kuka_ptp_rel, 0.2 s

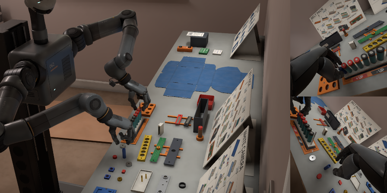R joints 13 73 -19 137 58 -64 28, 492 -205 935, 1 0 -100, 87 49 1, 24, tips 17 27 123, 25 67 125, 6 67 124, -13 40 67. L joints 88 67 -87 129 -127 77 -78, 461 91 918, 5 -5 -100, -98 -21 -4, 21, tips 16 -28 124, 25 -66 125, 6 -65 125, -13 -40 63. Torso joints 613. Base. Camera 983 -1344 1789, -29 83 -47, 95 31 -3

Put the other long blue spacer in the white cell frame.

R: PTP_REL {A1 0.57, A2 -1.51, A3 -2.75, A4 -0.30, A5 -2.12, A6 0.50, A7 -0.50}
R: GRIP(24.6)
L: PTP_REL {A1 1.30, A2 2.13, A3 1.29, A4 0.55, A5 2.68, A6 0.08, A7 -1.95}
L: SET_thumb({thumb_x 0.9, thumb_y -0.8, thumb_z -0.1})
